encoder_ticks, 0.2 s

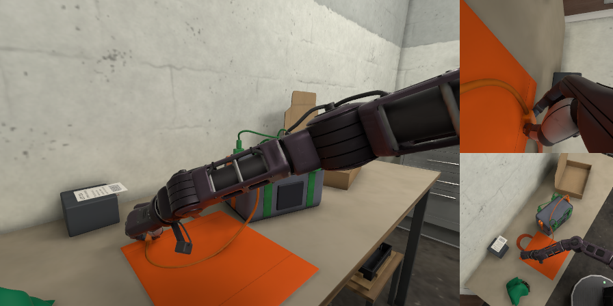R joints 63 37 -86 55 25 -32 17, 673 -327 13, 29 -57 -77, 89 45 0, 3, tips 13 28 104, 13 50 105, 5 36 57, -8 34 51, -18 33 46. Torso joints 632. Base. Camera 352 44 314, 32 -92 -22, -94 -33 1
2763,2474,1067,2673,2330,1686,2243,3,13,28,104,13,50,105,5,36,57,-8,34,51,-18,33,46,632,0,0,2048

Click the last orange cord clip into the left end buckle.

2772,2491,1073,2706,2335,1665,2245,0,14,39,101,15,40,102,5,36,54,-8,34,50,-18,34,45,632,0,0,2048
